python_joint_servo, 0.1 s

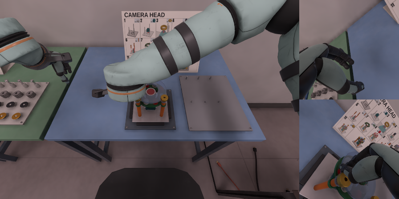R joints 119 27 -95 115 -139 97 -87, 405 50 152, 0 0 -100, 99 -10 0, 0, tips 24 43 99, 17 43 106, 5 45 105. L joints 135 88 -125 133 -133 77 -108, 448 285 203, 0 0 -100, -94 -34 0, 39, tips 13 -13 105, 20 -65 105, 5 -65 106. Torso joints 251. Base. Head 0 48. Camera 134 2 508, 57 0 -82, 0 -100 0
right.servo_j([2.085, 0.476, -1.655, 2.007, -2.419, 1.701, -1.521])
right.gripper.move(0.000)
right.move_thumb(0.024, 0.043, 0.099)
right.move_index(0.017, 0.043, 0.106)
right.move_middle(0.005, 0.045, 0.105)
left.servo_j([2.351, 1.534, -2.188, 2.316, -2.330, 1.350, -1.887])
left.gripper.move(0.039)
left.move_thumb(0.013, -0.013, 0.105)
left.move_index(0.020, -0.065, 0.105)
left.move_middle(0.005, -0.065, 0.106)
torso.move(0.251)
base.move(0.000, 0.000, 0.000)
head.move(-0.001, 0.839)

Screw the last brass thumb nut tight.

right.servo_j([2.097, 0.481, -1.645, 2.001, -2.399, 1.702, -1.538])
right.move_thumb(0.015, 0.033, 0.101)
right.move_index(0.018, 0.043, 0.105)
right.move_middle(0.005, 0.043, 0.104)
left.servo_j([2.353, 1.537, -2.188, 2.320, -2.332, 1.353, -1.886])
left.move_thumb(0.013, -0.013, 0.104)
head.move(-0.002, 0.837)
